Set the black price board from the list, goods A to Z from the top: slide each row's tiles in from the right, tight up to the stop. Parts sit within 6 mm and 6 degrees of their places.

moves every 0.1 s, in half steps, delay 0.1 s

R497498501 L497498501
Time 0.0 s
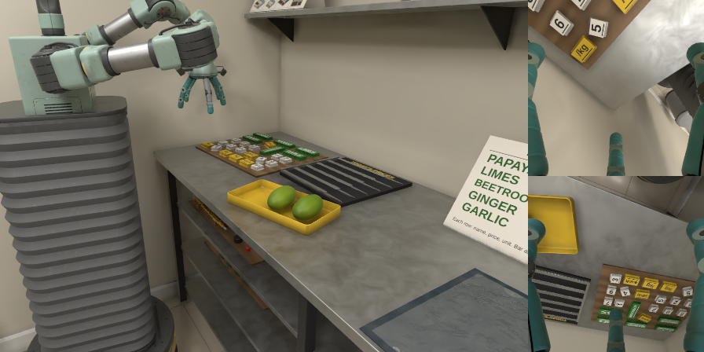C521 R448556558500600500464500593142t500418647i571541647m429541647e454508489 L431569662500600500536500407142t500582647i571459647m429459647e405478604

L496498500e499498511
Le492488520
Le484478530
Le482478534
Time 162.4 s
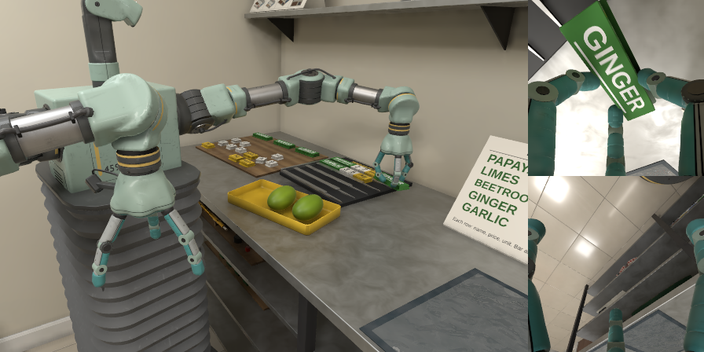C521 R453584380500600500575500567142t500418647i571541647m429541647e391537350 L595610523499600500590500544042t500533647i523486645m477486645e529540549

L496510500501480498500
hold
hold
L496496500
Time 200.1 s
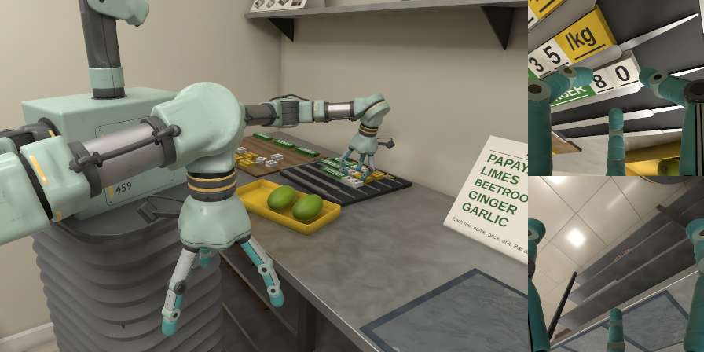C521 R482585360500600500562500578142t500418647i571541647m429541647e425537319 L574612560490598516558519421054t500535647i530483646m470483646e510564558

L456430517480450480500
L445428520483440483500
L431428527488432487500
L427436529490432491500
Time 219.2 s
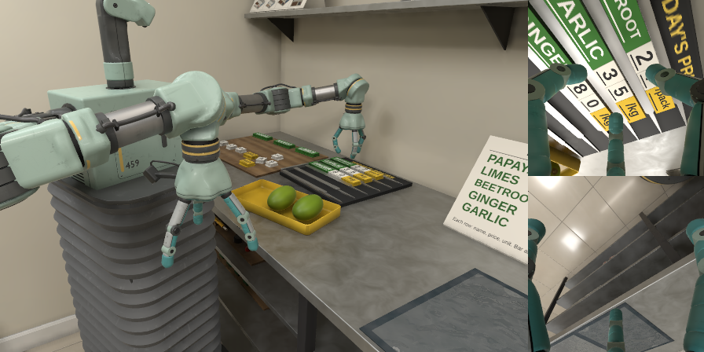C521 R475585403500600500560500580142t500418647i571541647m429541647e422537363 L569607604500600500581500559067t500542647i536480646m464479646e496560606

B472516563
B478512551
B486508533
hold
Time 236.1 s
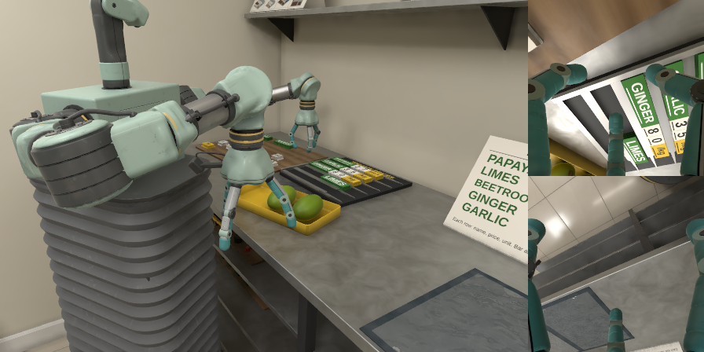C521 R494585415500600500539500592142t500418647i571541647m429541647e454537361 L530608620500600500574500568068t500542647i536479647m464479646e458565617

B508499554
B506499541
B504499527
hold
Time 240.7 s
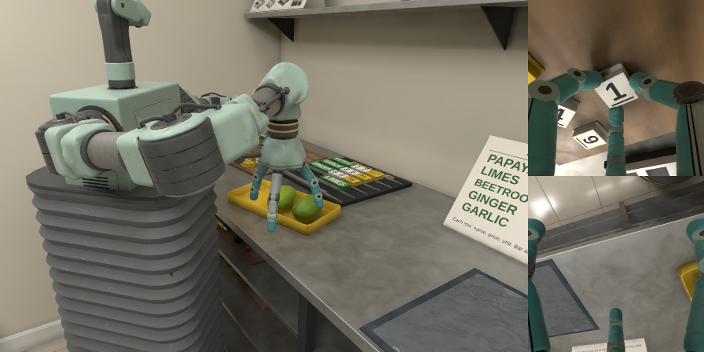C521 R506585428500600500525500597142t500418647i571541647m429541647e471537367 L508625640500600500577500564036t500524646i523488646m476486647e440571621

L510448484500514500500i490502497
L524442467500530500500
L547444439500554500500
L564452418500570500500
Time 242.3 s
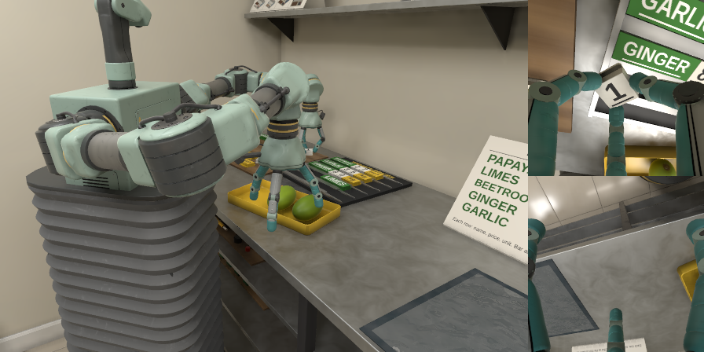C521 R506584428500600500525500597142t500418647i571541647m429541647e471537368 L538608605500600500599500483036t500524646i522487646m476487647e468545614

B505497490
Lt500498499 B514492473
Lm512505495 B523486453
B531482440
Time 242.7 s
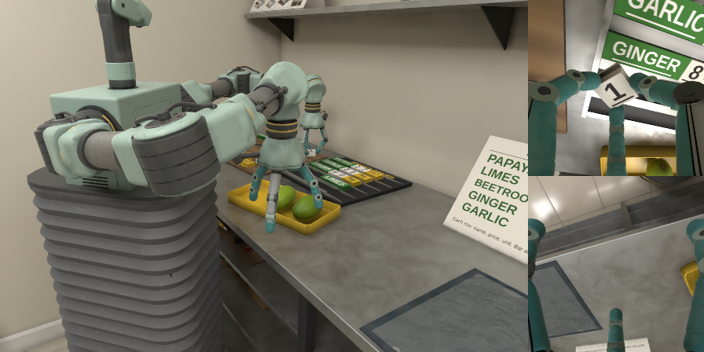C521 R505584422500600500529500596142t500418647i571541647m429541647e467537360 L545608597500600499598499479036t500524646i523486646m475487647e480544606

B533480435
B532481438
Li491502497 B525485449
B516490467
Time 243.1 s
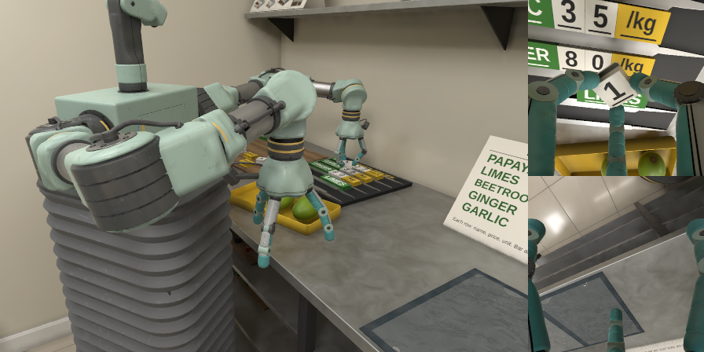C521 R506585392499600501545500589142t500418647i571541647m429541647e456537341 L575608559499600500593501462037t500524646i524486646m476488646e510544582

Lt500497499m512504496
Li490502497
Lm513504496
hold
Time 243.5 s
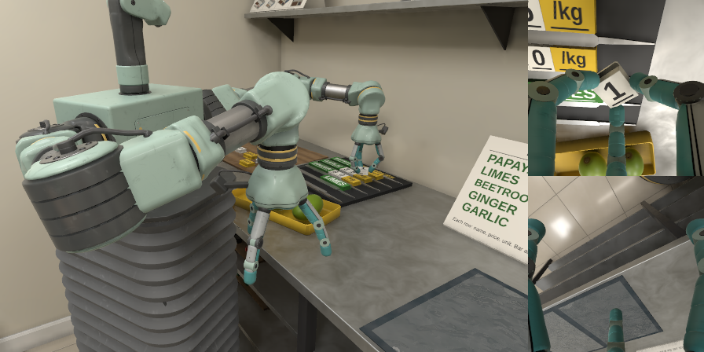C521 R502584388500600500549500587142t500418647i571541647m429541647e454537338 L578608551500600500591500459036t500524646i524486646m476488646e512545579

Lt500496499i490503497
Li489503497
Li489503496m513504495
Lm514504495
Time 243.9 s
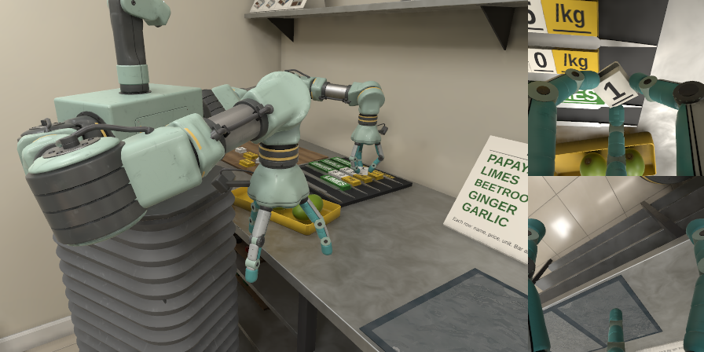C521 R503585387500600500549500587142t500418647i571541647m429541647e454537338 L579608551500600500591500459036t500524646i524486646m477487646e513544578

Li488503496
Lm513504495
hold
Lt500496498i487503496
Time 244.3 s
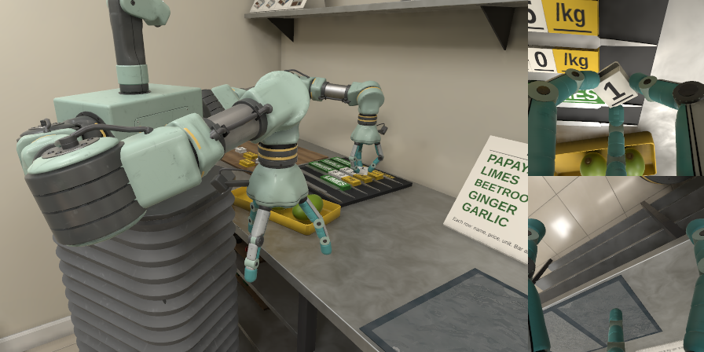C521 R503584388500600500549500587142t500418647i571541647m429541647e454537339 L578608552500600499591500459036t500524646i524486646m477487646e513545578

L496498485500506500500m514504495
L493500457500518500500
L490506421500540500500m513503495
L487512386502568499500e541460456
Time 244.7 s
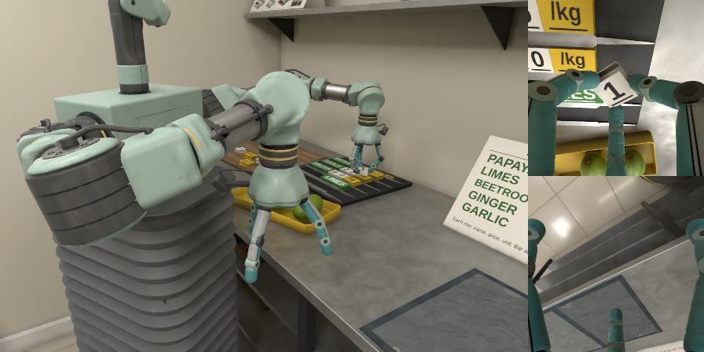C521 R503584388500600500549500587142t500418647i571541647m429541647e454537338 L578609548500600500588500453036t500524645i524486646m477487646e515543577

L486518382502584499500e545452448
L489516414500580500500
L492510455499560498500t500497499
L494504487497532500500
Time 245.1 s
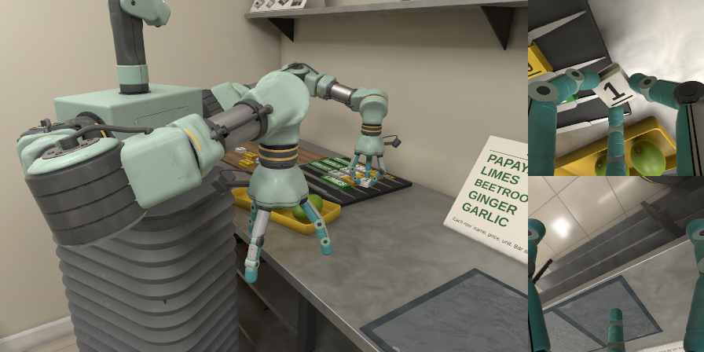C521 R503585387500600500549500587142t500418647i571541647m429541647e454537339 L577612530500600501559501419036t500523645i524486646m477487646e521537570

hold
Lm514503495
hold
Lm513503495
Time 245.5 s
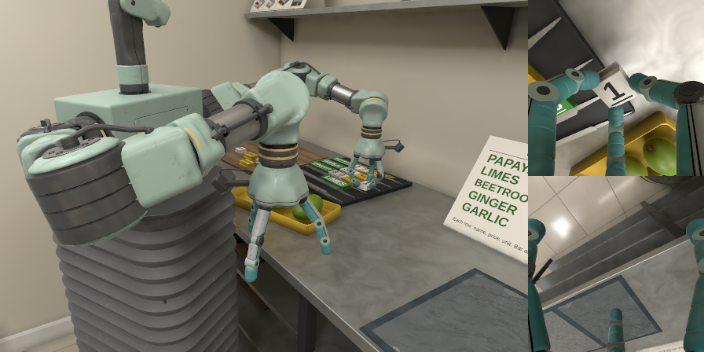C521 R503584388500600500549500587142t500418647i571541647m429541647e454537339 L576613529500600500551500414036t500524645i524486646m477486646e521537570

hold
hold
L497510503500504500500
L495530504502508499500i487502495
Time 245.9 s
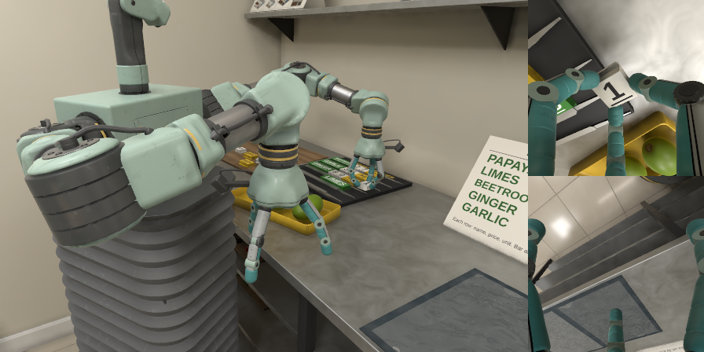C521 R503585388500600500549500587142t500418647i571541647m429541647e454537339 L576613529500600500551500414036t500524645i524486646m477486646e521537570

L494544508502508499500e510502490
L492544509502506499500
L492532509
L490520510t500498500i487503496
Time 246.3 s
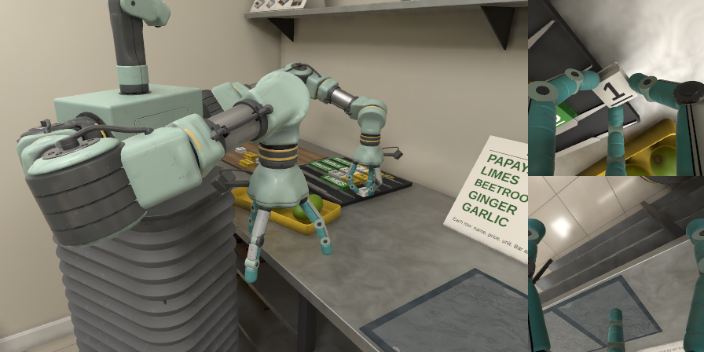C521 R503585388500600500549500587142t500418647i571541647m429541647e454537339 L576620530500600501547500412036t500523645i524486646m477486646e521538569

L485508517e494500508
L480502526m514503495e486496514
L478496530e481502521
L477498532e479508522
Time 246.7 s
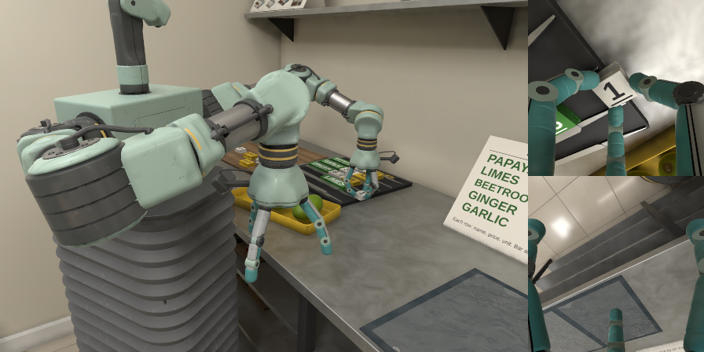C521 R503584388500600500549500587142t500418647i571541647m429541647e454537339 L574622534500600500547500412036t500524646i524486646m477486646e519538572

L484496521e487512516
Le494502505
hold
hold
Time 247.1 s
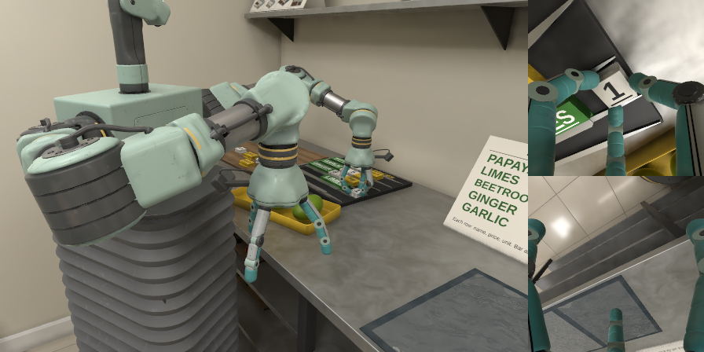C521 R503584388500600500549500587142t500418647i571541647m429541647e454538339 L572622537500600500547500412036t500524646i524486646m477486646e516540575

hold
L496494501i489503496m511503496
L497494503503500503500t500499500i495501499m505501499
L498492501512500508500t500501500i501500500m499500500
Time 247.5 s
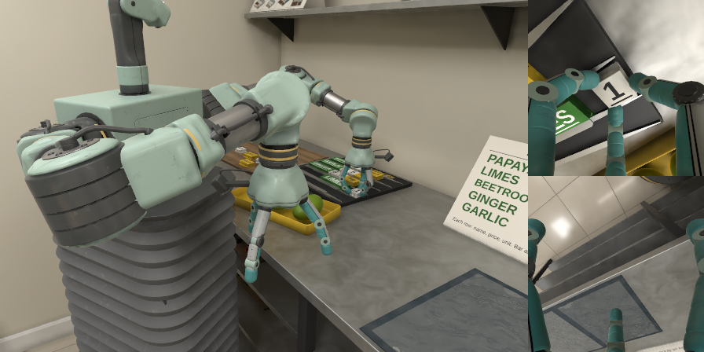C521 R503585388500600500549500587142t500418647i571541647m429541647e454537339 L572622537500600500547500412036t500524646i524486646m477486646e516540575

L502488499523500512500t500502500i502499500m499499500
L503486497532500518500t500503500i502498500m498498500
L501486502536500519500t500504500i503498500m497498500
L491490518531500516500t500508500i505496500m494497500
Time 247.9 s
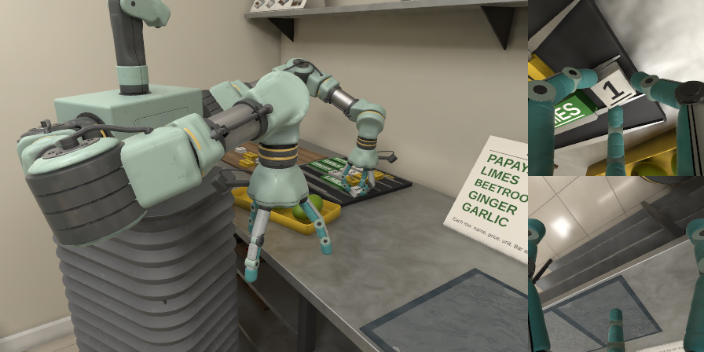C521 R503585388500600500549500587142t500418647i571541647m429541647e454537339 L572621538490598517546519413043t500527646i527484646m474484646e525532564

L477492535524500511500t500507500i503498500
L466494551t500505500m497499500
L465494555e475506536
L465494555t500501500e467514548
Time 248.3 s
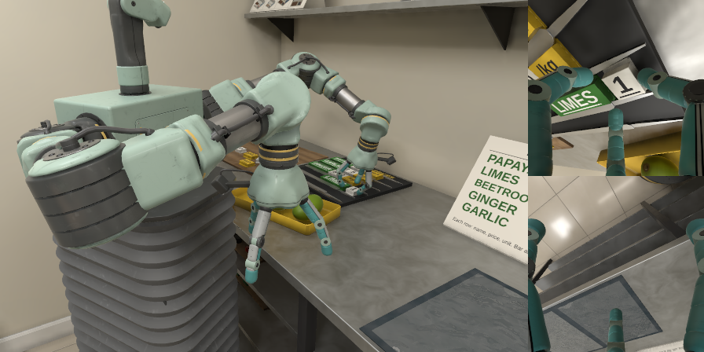C521 R503585388500600500549500587142t500418647i571541647m429541647e454537339 L569620544486595527545531416053t500534646i530482647m470482646e526530561

L466496551e467516545
L470496540e474516534
L479496528e482506520
L491490508e497500503
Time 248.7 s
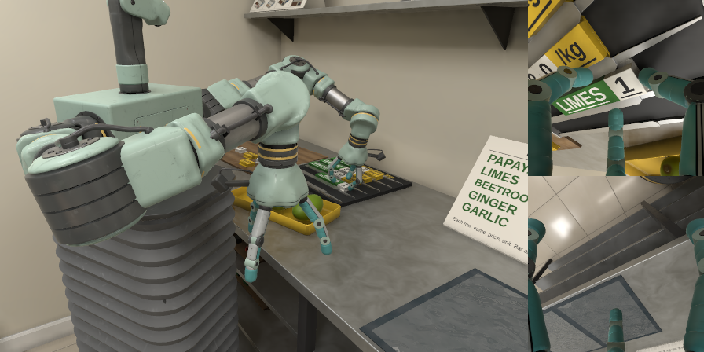C521 R503585388500600500549500587142t500418647i571541647m429541647e454537339 L563620553486595527545530416054t500535646i530482647m470482646e518533572

L500484497500500500500e503496495
L505474496491500495500e487510516
L504466507481500490500e464532542
L501460517473502486500e444552561
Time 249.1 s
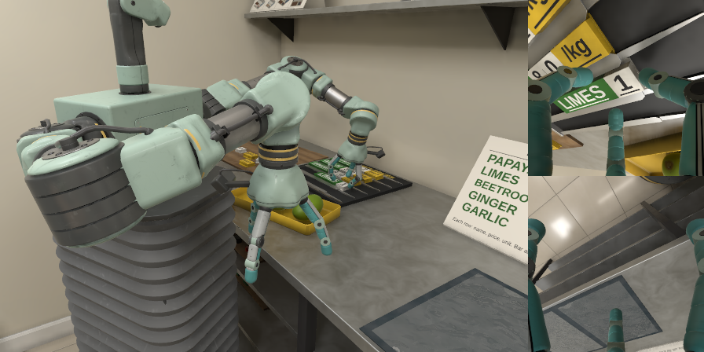C521 R503585388500600500549500587142t500418647i571541647m429541647e454537339 L564617553488597522545525415054t500535646i530482647m470482646e515534575

L503460526474504487500e446558554
L509462534478506489500e461548537
L516464541482506491500e474516521
L518466547487506493500e479484512
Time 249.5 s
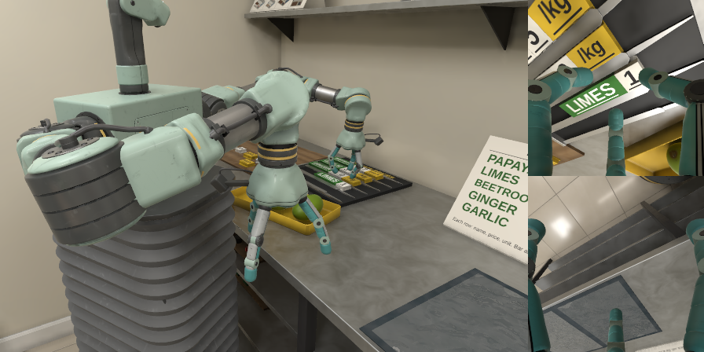C521 R503584388500600500549500587142t500418647i571541647m429541647e454537339 L567611558495600508544509411054t500535646i530482647m470482646e506544583

L516466549487506493500e482466507
L516466551489506493500
L521466558491508495500
L521472555
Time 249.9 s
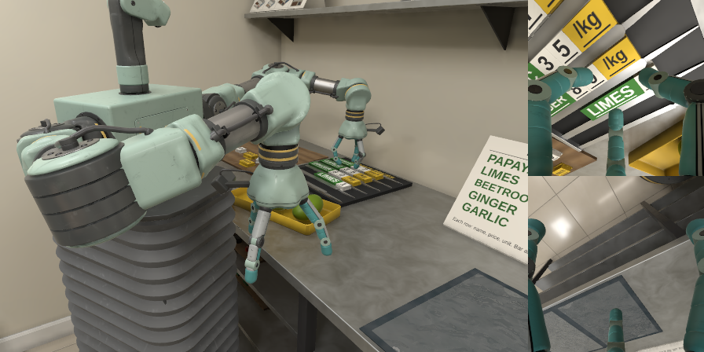C521 R503585388500600500549500587142t500418647i571541647m429541647e454537338 L571606566499600501541501409054t500535646i530482647m470482646e504538584

L513482538499504498500
hold
hold
hold
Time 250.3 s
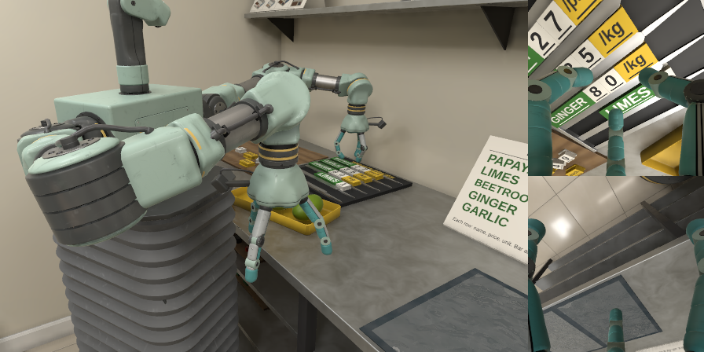C521 R503585388500600500549500587142t500418647i571541647m429541647e454537339 L574604571500600500539500408054t500535646i530482647m470482646e504538584

L494496499
hold
hold
hold
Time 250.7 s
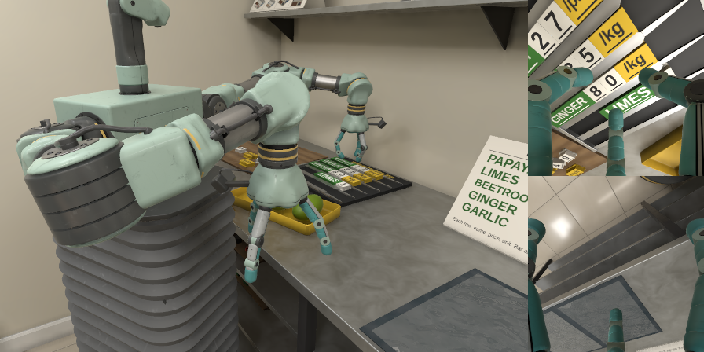C521 R503585388500600500549500587142t500418647i571541647m429541647e454537339 L574604571500600500539500408054t500535646i530482647m470482646e504538584

hold
hold
L493496498
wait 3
B499501502
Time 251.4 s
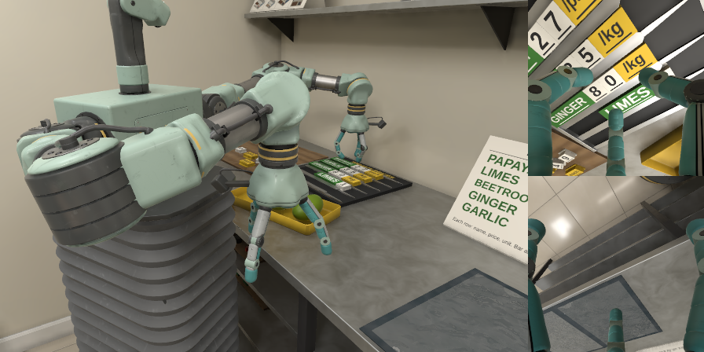C521 R503585388500600500549500587142t500418647i571541647m429541647e454537339 L574604571500600500539500408054t500535646i530482647m470482646e504538584

B494503512
B485506528
L491498505 B476509545
B469512559
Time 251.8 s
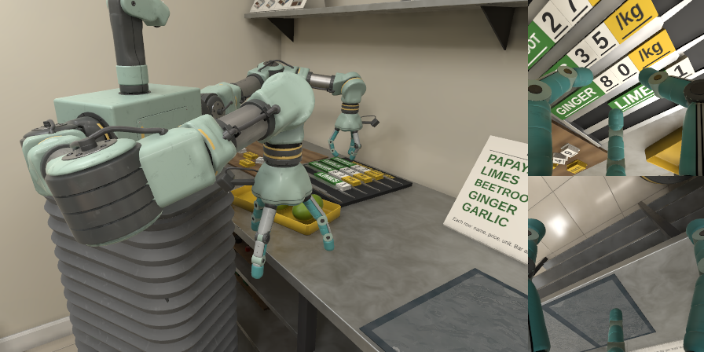C521 R505585397499600501543500590142t500418647i571541647m429541647e459537345 L564604584499600501545501411054t500535646i530482647m470482646e493537593

B463514569
B460515575
B460515576
B462514573
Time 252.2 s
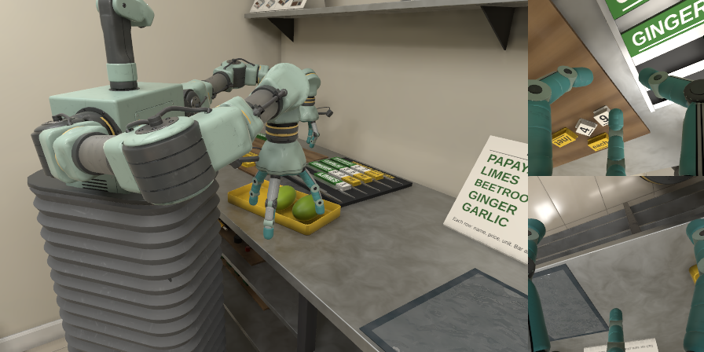C521 R505584424500600500527500596142t500418647i571541647m429541647e468537361 L531604619500600500560500420054t500535646i530482647m470482646e465537611

B466512564
B472510552
B481508537
B490505520
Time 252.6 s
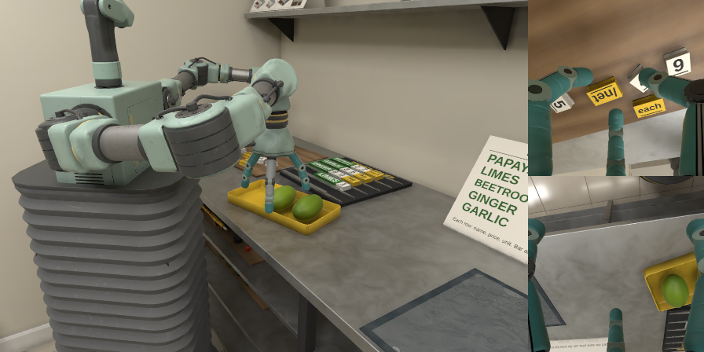C521 R501584450500600500509500600142t500418647i571541647m429541647e477538385 L492604646500600500573500431054t500535646i530482647m470482646e424537629

hold
hold
hold
hold
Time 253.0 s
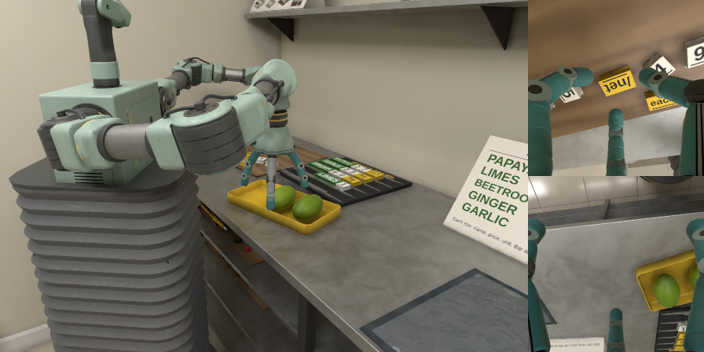C521 R503585451499600500508500600142t500418647i571541647m429541647e477538386 L491604647499600500574501432054t500535646i530482647m470482646e422538630

hold
hold
hold
hold
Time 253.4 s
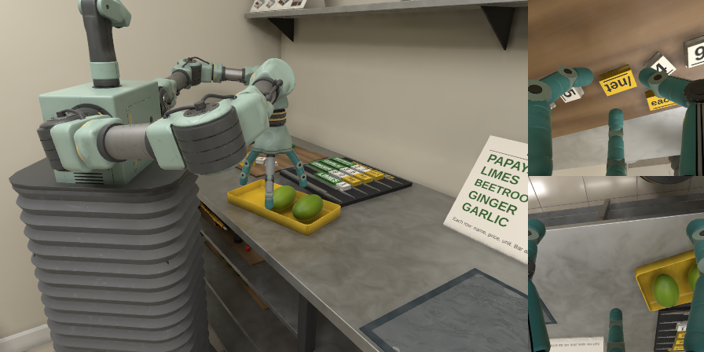C521 R502584452500600500508500600142t500418647i571541647m429541647e477537386 L490604648500600500574500432054t500535646i530482647m470482646e422538630

hold
hold
hold
L474498517500502500500t500499500i499501500m501501500
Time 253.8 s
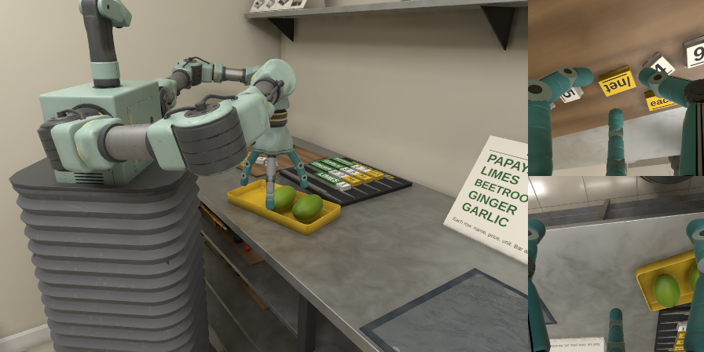C521 R502585451500600500508500600142t500418647i571541647m429541647e477537386 L490604647500600500574500432054t500535646i530482647m470482646e422538630

L452502538t500498500i496502499m504502499
L425504561500506500500t500501500i500501500m501500500
L410506573500508500500t500500501
L400508584500510500500i501499500
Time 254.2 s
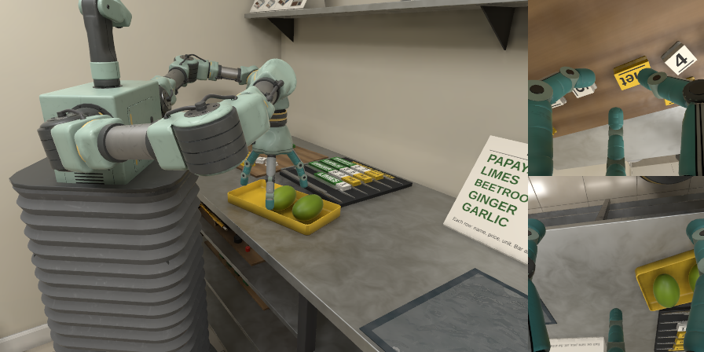C521 R502585451500600500508500600142t500418647i571541647m429541647e477537386 L482605654500600500572500431050t500534646i529484646m472483646e418535630

L399512587500510500500
L399516587502512499500
L404520583502514499500t500500499
L420524567502516499500
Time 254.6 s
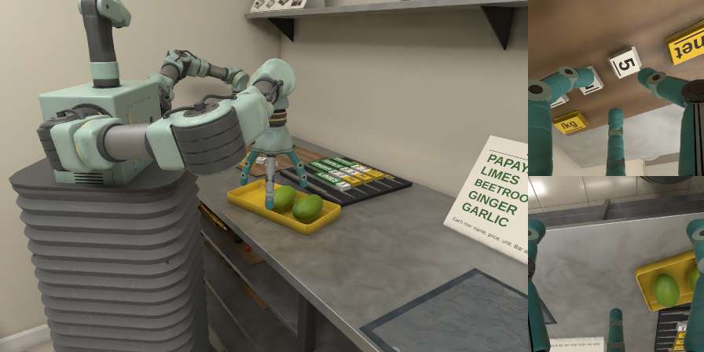C521 R502584451500600500508500600142t500418647i571541647m429541647e477537386 L465608670500600500567500426051t500534647i529483646m471483646e410530630

L444524546500516500500
L469518523
hold
hold
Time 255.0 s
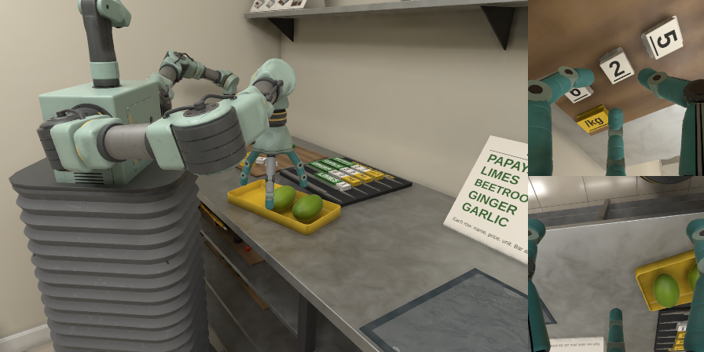C521 R502585452500600500508500600142t500418647i571541647m429541647e477537386 L456612678500600500561499421052t500534646i529483646m471483646e408532630

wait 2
L498496499
hold
L499508498
L501530498
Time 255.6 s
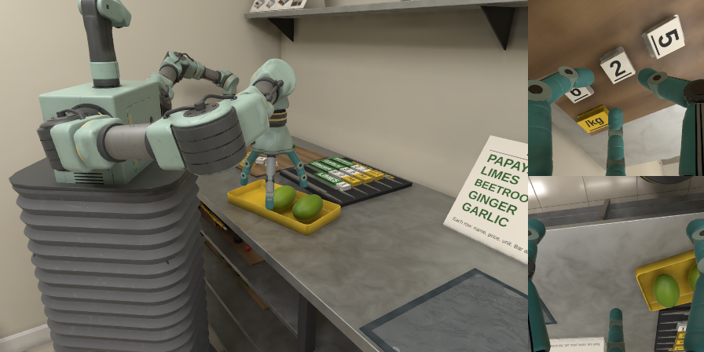C521 R502585451500600500508500600142t500418647i571541647m429541647e477537386 L456612678500600500561500421052t500534646i529483646m471483646e408532630

L501548498
L499556498
L499548498
L499536496
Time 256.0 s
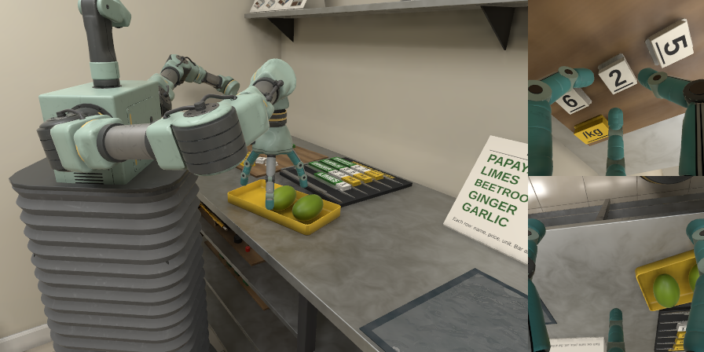C521 R502585451500600500508500600142t500418647i571541647m429541647e477537386 L456621678500600500561500421052t500534646i529483646m471483646e410536631

L497520497
hold
hold
hold
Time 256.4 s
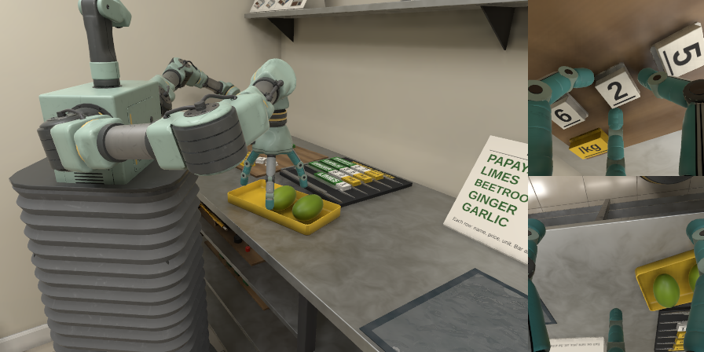C521 R502584451500600500508500600142t500418647i571541647m429541647e477537386 L456625678500600500561500421052t500534646i529483646m471483646e411538631

hold
hold
L499496498
L500496500
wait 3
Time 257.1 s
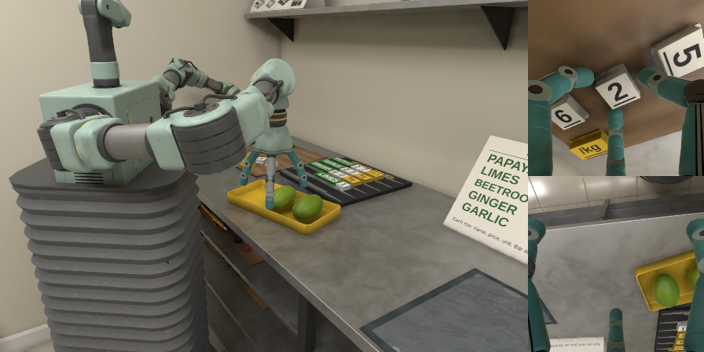C521 R502585451500600500508500600142t500418647i571541647m429541647e477537386 L457625678500600500561500421052t500534646i529483646m471483646e411538631

Lt500497500i497502500m503502500
Lt500489500i491506500m509506500
Lt500497499i497502499m504503499
Lt500499500i499501500m501501500
Lt500498499i497501499m503501499
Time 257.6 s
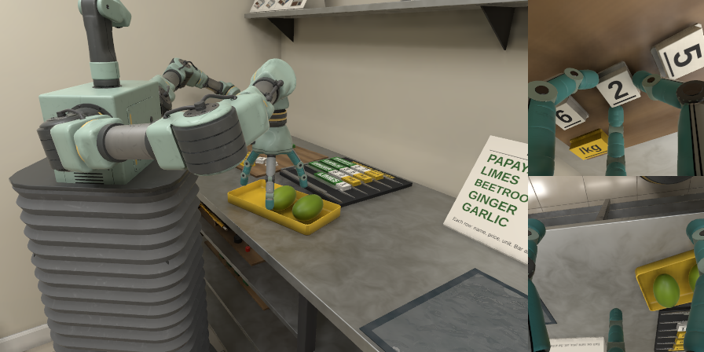C521 R502585451500600500508500600142t500418647i571541647m429541647e477537386 L457625678500600500561500421042t500529646i525486646m475486646e411538631

Lt500494499i493504498m508504498
Lt500491498i489506497m512507496
Li489506496
L497494497
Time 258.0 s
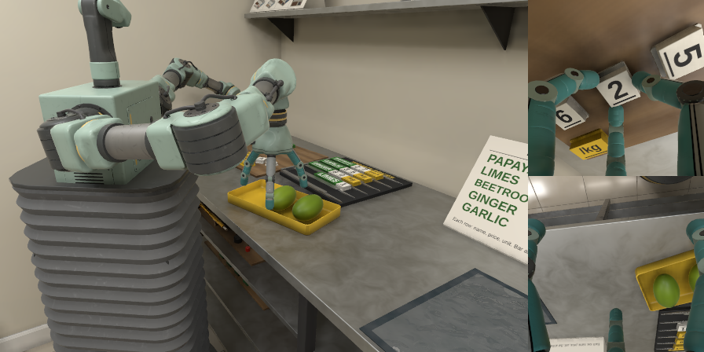C521 R502585451500600500508500600142t500418647i571541647m429541647e477537386 L457625678500600500561500421039t500527646i524486646m477487646e411538631

L497482497
L501466496
L517448485
L541438468
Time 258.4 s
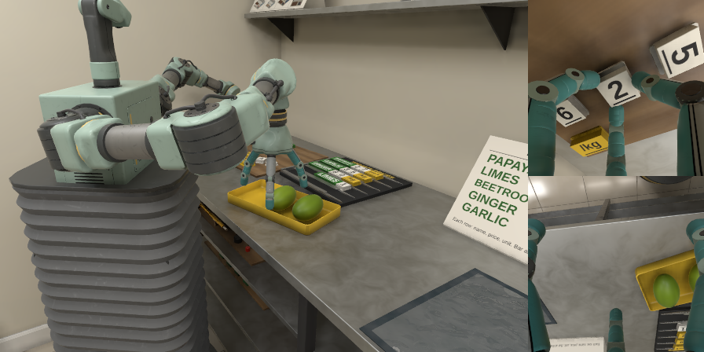C521 R502585452500600500508500600142t500418647i571541647m429541647e477537386 L457622678500600500561500421038t500527646i524487646m477487646e410536631

L573442446500496500500
L595450429e529512501
L610464417500494500500
L612470417
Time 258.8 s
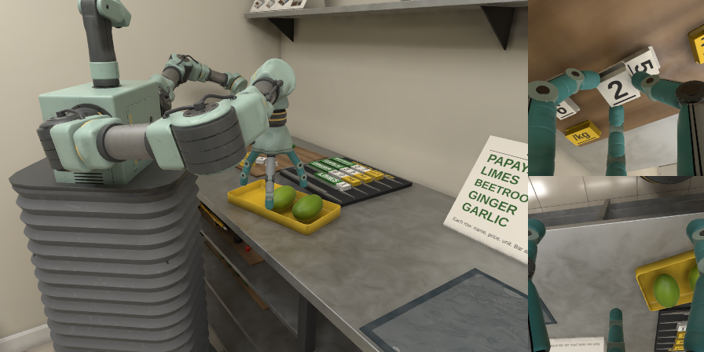C521 R502585451500600500508500600142t500418647i571541647m429541647e477537386 L470612669500600500562500422038t500527646i524487646m477487646e414536631

L604478423500496500500e553584505
L591482430500496500500
L583486437e567624497
L571488446499496498500e573604487
